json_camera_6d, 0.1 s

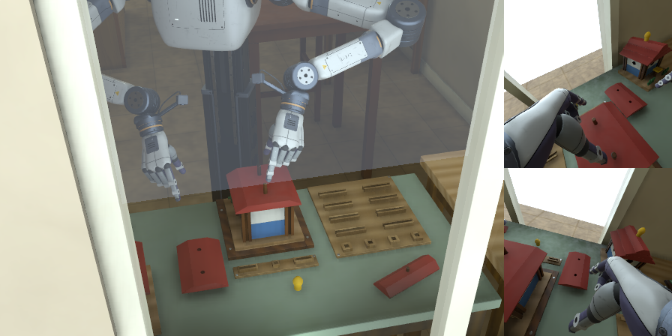R -181 37 1525, 40 74 53, -3 59 -81, 66, tips 15 -9 124, 15 100 125, 6 43 74, -10 40 66, -21 39 59. L 40 -11 1492, -34 77 55, -3 -59 81, 66, tips 15 9 124, 15 -102 125, 6 -43 74, -10 -40 66, -22 -39 60. Base. Camera 1066, -4 -82 -57
{"right": {"position": [-0.181, 0.037, 1.525], "rotation": [0.914, -0.310, -0.260, -0.029, 0.591, -0.806], "gripper": 0.066, "thumb": [0.015, -0.009, 0.124], "index": [0.015, 0.100, 0.125], "middle": [0.006, 0.043, 0.074], "ring": [-0.010, 0.040, 0.066], "little": [-0.021, 0.039, 0.059]}, "left": {"position": [0.040, -0.011, 1.492], "rotation": [-0.940, -0.258, -0.224, -0.031, -0.589, 0.808], "gripper": 0.066, "thumb": [0.015, 0.009, 0.124], "index": [0.015, -0.102, 0.125], "middle": [0.006, -0.043, 0.074], "ring": [-0.010, -0.040, 0.066], "little": [-0.022, -0.039, 0.060]}, "base": [0.000, 0.000, 0.000]}

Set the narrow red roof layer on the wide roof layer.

{"right": {"position": [-0.180, 0.037, 1.525], "rotation": [0.915, -0.310, -0.259, -0.028, 0.591, -0.806], "gripper": 0.065, "thumb": [0.015, -0.009, 0.124], "index": [0.015, 0.102, 0.125], "middle": [0.006, 0.043, 0.073], "ring": [-0.010, 0.040, 0.066], "little": [-0.021, 0.040, 0.059]}, "left": {"position": [0.041, -0.012, 1.492], "rotation": [-0.939, -0.259, -0.225, -0.032, -0.588, 0.808], "gripper": 0.066, "thumb": [0.015, 0.008, 0.124], "index": [0.015, -0.102, 0.125], "middle": [0.006, -0.043, 0.074], "ring": [-0.010, -0.040, 0.067], "little": [-0.022, -0.039, 0.060]}, "base": [0.000, 0.000, -0.056]}
